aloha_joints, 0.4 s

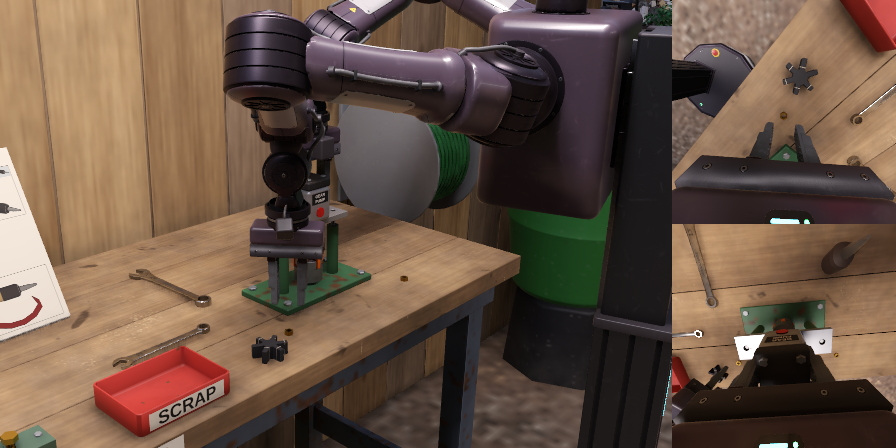R joints 119 3 -115 94 -64 27 17, 449 36 173, 0 0 -100, -27 -96 0, 56. L joints 109 50 -125 121 -66 -1 90, 390 209 67, 0 0 -100, 93 38 0, 30. Torso joints 753. Base. Camera -168 1164 578, 42 -84 -33, -89 -45 1
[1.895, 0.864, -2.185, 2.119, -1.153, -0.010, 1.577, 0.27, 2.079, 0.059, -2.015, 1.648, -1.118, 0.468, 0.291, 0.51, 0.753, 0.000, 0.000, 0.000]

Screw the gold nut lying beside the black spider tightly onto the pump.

[1.895, 0.865, -2.185, 2.120, -1.152, -0.011, 1.578, 0.24, 2.065, 0.057, -2.020, 1.649, -1.112, 0.453, 0.294, 0.42, 0.753, 0.000, 0.000, 0.000]
